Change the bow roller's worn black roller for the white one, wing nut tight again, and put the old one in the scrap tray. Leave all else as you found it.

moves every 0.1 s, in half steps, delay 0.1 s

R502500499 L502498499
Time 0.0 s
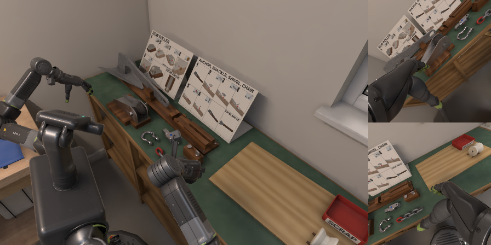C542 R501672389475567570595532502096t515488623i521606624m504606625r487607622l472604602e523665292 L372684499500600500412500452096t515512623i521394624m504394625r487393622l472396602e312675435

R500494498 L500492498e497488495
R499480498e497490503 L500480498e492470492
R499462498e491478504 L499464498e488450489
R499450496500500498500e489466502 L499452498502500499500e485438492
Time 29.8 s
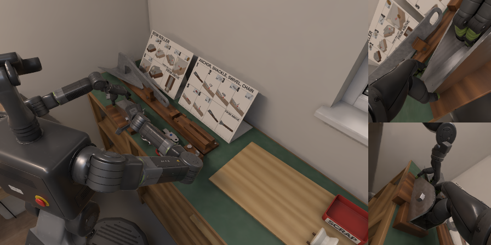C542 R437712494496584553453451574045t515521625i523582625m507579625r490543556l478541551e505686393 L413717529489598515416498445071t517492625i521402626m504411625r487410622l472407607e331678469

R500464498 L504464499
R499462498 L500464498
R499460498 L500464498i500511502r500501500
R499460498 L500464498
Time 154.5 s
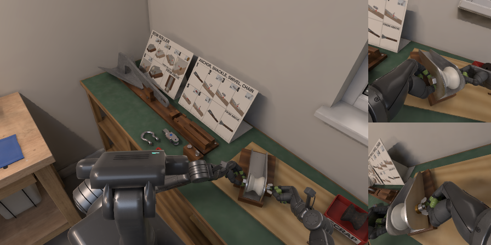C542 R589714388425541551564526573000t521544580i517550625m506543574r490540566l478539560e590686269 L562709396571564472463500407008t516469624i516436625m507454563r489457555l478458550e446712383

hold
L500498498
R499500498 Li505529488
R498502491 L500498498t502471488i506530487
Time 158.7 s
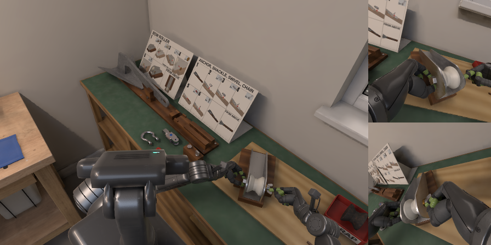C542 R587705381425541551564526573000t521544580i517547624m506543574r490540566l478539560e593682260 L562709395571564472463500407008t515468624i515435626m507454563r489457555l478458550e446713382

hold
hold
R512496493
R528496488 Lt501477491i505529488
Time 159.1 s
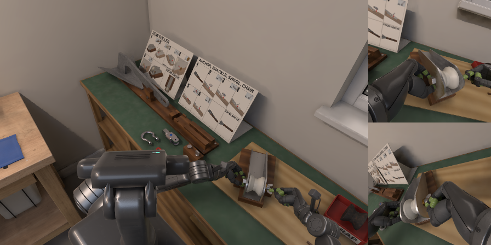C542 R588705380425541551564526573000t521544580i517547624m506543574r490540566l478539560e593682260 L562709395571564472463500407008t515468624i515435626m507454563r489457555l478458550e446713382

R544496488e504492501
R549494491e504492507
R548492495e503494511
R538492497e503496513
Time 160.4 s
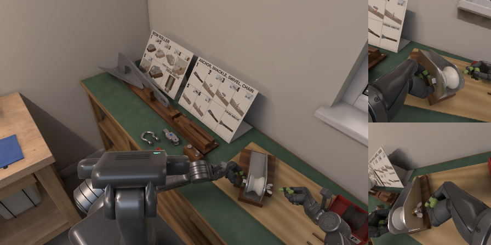C542 R596709385424541551563526573000t521544580i517547624m506543574r490540566l478539560e592684268 L562709395571564472463500407008t515468624i515435626m507454563r489457555l478458550e446713382

R463506518
R476498506
hold
hold
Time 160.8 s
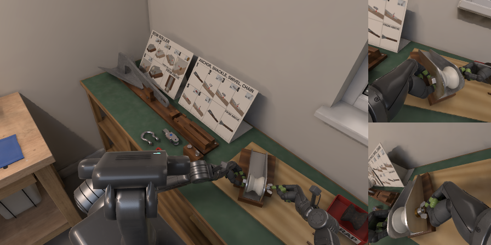C542 R592711387425541552564526572000t521544580i518545624m506543574r490540566l478539560e591684268 L562709395571565472463500407008t515467624i515435626m507454563r489457555l478458550e446713382

hold
hold
R487508503 L501498494
R485518501 L501498496
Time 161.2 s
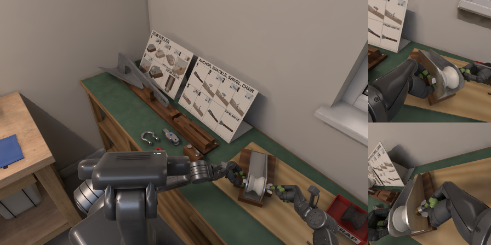C542 R591711387425541552564526572000t521543580i518544623m506543574r490540566l478539560e591685268 L562709395571565472463500407008t515467624i515435626m507454563r489457555l478458550e446713382

R488518499 L500498498
Ri499505502 L502498500
Ri500503501 L500498500t501475490i506531487
R500496498i500501500 Lt501473489i506531486
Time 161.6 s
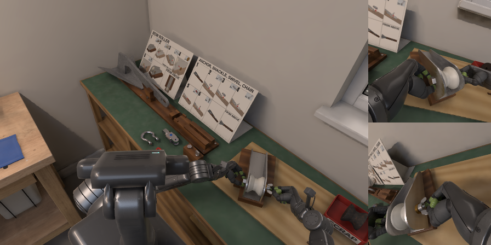C542 R589714388425541551564526573000t521544580i517549625m506543574r490540566l478539560e590686269 L562709395571564471463500407008t515469624i515436626m507454563r489457555l478458550e446713382

Ri500498500 Lt501472489i506532486
hold
hold
R496502493 L500498500
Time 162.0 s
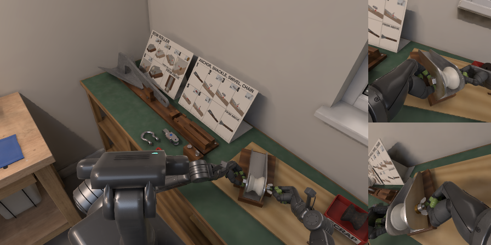C542 R589714388425541551564526573000t521544580i517547624m506543574r490540566l478539560e590686269 L562709395571564471463500407009t515469624i515436626m507454563r489457555l478458550e446713383

R493504486
R493506480 L502496500
R493504480 Lt501472489i505530487
R493500480
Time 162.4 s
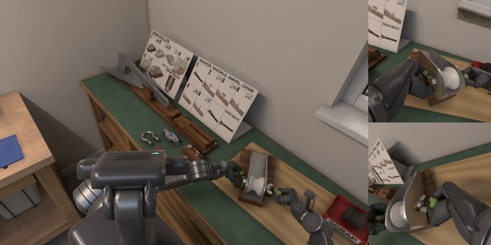C542 R588715385425541551564526573000t521544580i517546624m506543574r490540566l478539560e590687265 L562709396571564471463500407009t515470624i515437625m507454563r489457555l478458550e446712383

R492496482 Lt501472489i505528487
R494494482 L502496499
R492492482e507490481
R494490482
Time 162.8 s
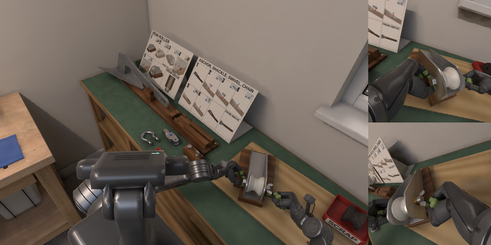C542 R587715381425541551564526573000t521544580i517546624m506543574r490540566l478539560e591686261 L562709396571564471463500407009t514470624i515437625m507454563r489457555l478458550e446712383

R494488484
hold
Lt502471488i505529487
hold
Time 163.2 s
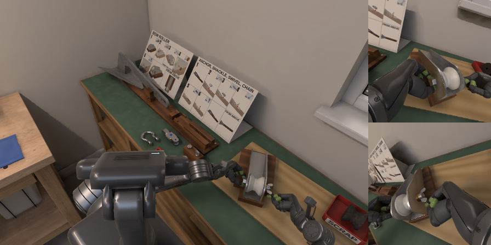C542 R586714379425541551564526573000t521544580i517546624m506543574r490540566l478539560e591685259 L562709396571564471463500407009t514470624i515437625m507454563r489457555l478458550e446712383

hold
hold
R498488491 L501496496
R497478487 L500496492
R498468491 L498496489
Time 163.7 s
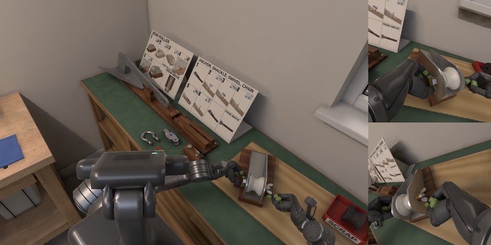C542 R586712378425541551564526573000t521544580i517546624m506543574r490540566l478539560e592684258 L562709396571565472463500407009t515470624i516437625m507454563r489457555l478458550e446712383

R500464500 L497496487
R502466511
R504472515
R503482511
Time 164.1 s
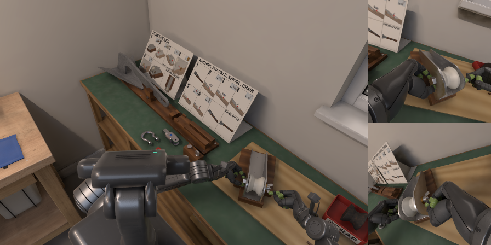C542 R586706379425541551564526573000t521544580i517546624m506543574r490540566l478539560e593682258 L562709395571565472463500407008t515468624i516435626m507454563r489457555l478458550e446713382

hold
hold
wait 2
R512496493
R528496488
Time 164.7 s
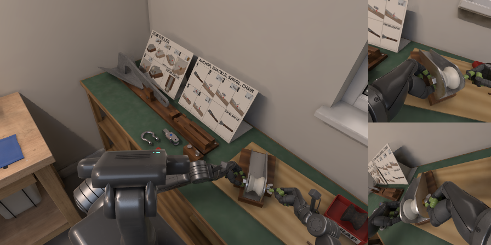C542 R587705380425541551564526573000t521544580i517546624m506543574r490540566l478539560e593682260 L562709395571564472463500407008t515468624i516435626m507454563r489457555l478458550e446713382

R542496488
R549494491
R548492495
R540492497
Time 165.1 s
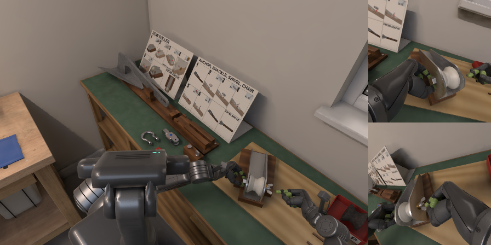C542 R596704379425541551564526573000t521544580i517546624m506543574r490540566l478539560e594681261 L562709395571564472463500407008t515468624i516435626m507454563r489457555l478458550e446713382

R521494499
Lt502473490i505532486
hold
hold
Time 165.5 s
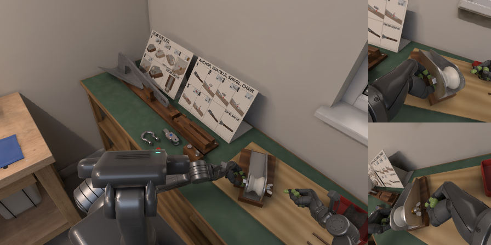C542 R600704379425541551564526573000t521544580i517546624m506543574r490540566l478539560e594681262 L562709395571564472463500407008t515468624i516435626m507454563r489457555l478458550e446713382

hold
R488512514 Lt502476490i506531487
R478524530 Lt502477491i506530488
R466532539
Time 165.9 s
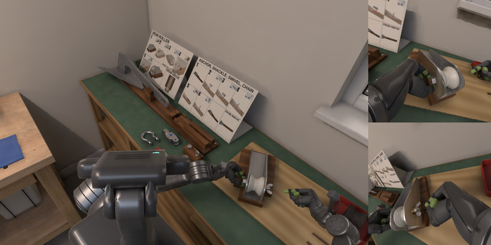C542 R600705379425541551564526573000t521544580i517546624m506543574r490540566l478539560e593681262 L562709395571564472463500407008t515467624i515435626m507454563r489457555l478458550e446713382

R462528538
R460518529e494506523 Lt502478491i506529488
R465504518
R478498507
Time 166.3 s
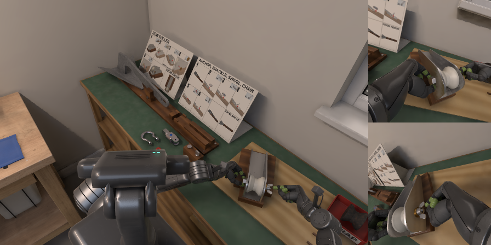C542 R593711387425541552564526572000t521544580i518545624m506543574r490540566l478539560e592684269 L562709395571564472463500407008t515468624i515435626m507454563r489457555l478458550e446713382

R478496505
Lt502476491i506531487
R484496506
hold
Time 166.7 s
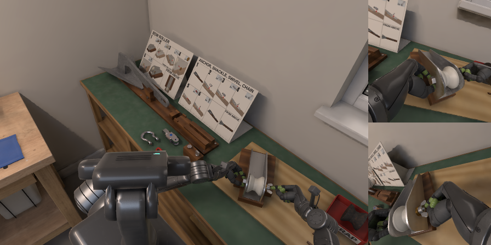C542 R591711387425541552564526572000t521544580i518544623m506543574r490540566l478539560e592684268 L562709395571564472463500407008t515467624i515434626m507454563r489457555l478458550e446713382

R486502505 L499498494
R485514501 L501498496
R488518499i499507502 L500498498
R494510499 L500498500
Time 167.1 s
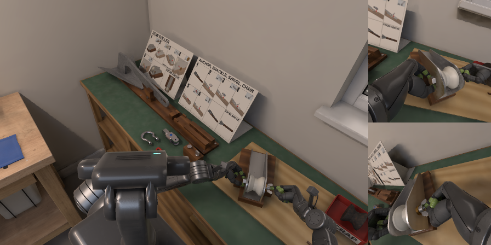C542 R590713387425541551564526573000t521543580i518545623m506543574r490540566l478539560e591685268 L562709395571564472463500407008t515468624i515435626m507454563r489457555l478458550e446713382

L500498500
Ri500502501 L500498500
hold
hold
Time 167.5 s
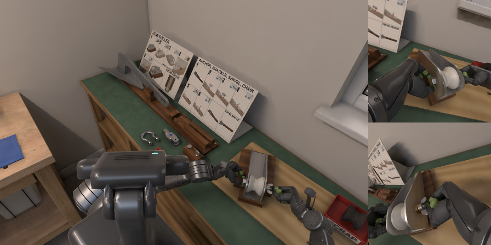C542 R589714387425541551564526573000t521544580i518548625m506543574r490540566l478539560e590686269 L562709395571564471462500407008t515469624i515436626m507454563r489457555l478458550e446713382

Ri499500500
R499498498i500499500
R496502493
R495504486 L502498500
R494504482
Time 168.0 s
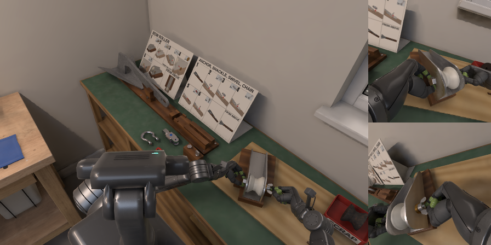C542 R589715387425541551564526573000t521544580i517547624m506543574r490540566l478539560e590686267 L562709395571564471462500407009t515469624i515436626m507454563r489457555l478458550e446713383

R492502482 L502498500
R492500482
R493498480
R495494480
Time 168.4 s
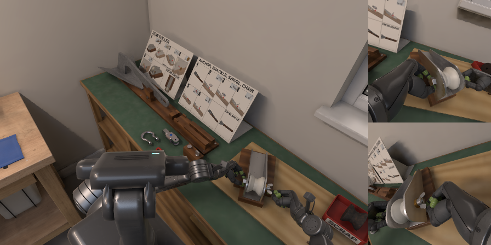C542 R588715383425541551564526573000t521544580i518547624m506543574r490540566l478539560e591686263 L562709396571564471462500407009t515470624i515437625m507454563r489457555l478458550e446712383

R492492482
R494490484
R493490486 Lt501473490i505528488
R496494491
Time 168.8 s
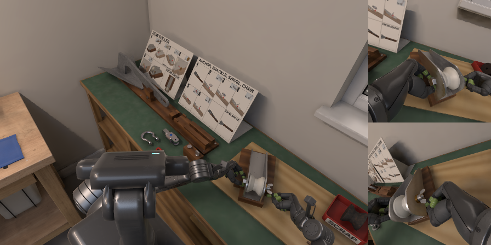C542 R586714380425541552564526573000t521544580i518547624m506543574r490540566l478539560e591686260 L562709396571564471462500407009t515470624i515437625m507454563r489457555l478458550e446712383

R497496495
hold
L502496499
hold
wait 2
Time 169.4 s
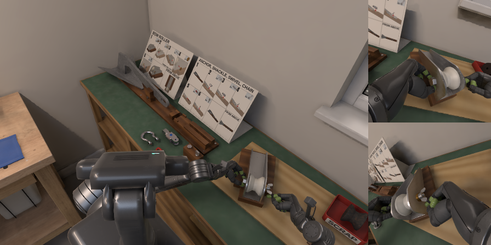C542 R586714379425541551564526573000t521544580i518547624m506543574r490540566l478539560e591685259 L562709396571565471463500407009t515470624i516437625m507454563r489457555l478458550e446712383

R502498500
hold
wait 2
R498488493 L501496496t502473490i504527489
R495478488 L499496494
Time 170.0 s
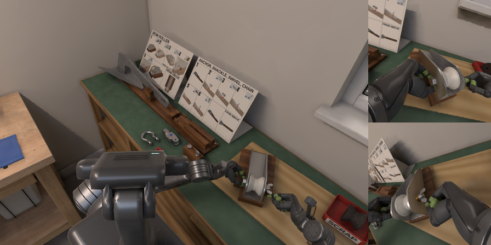C542 R586713379425541551564526573000t521544580i518547624m506543574r490540566l478539560e591685259 L562709396571565471463500407009t515470624i516437625m507454563r489457555l478458550e446712383

R498468491 L498496489
R498464500 L497498489
R503466511
R504472517 L498498491t502477491i505528489
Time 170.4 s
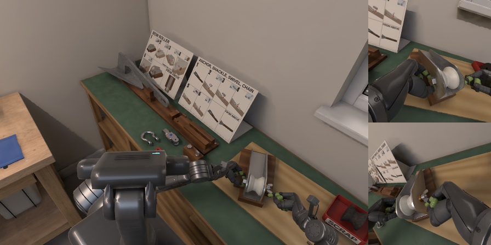C542 R586708378425541551564526573000t521544580i518547624m506543574r490540566l478539560e593683258 L562709395571564472463500407008t515468624i515435626m507454563r489457555l478458550e446713382

R503482511
Lt502479492i505526489
R499498498
Lt499479492i502526489
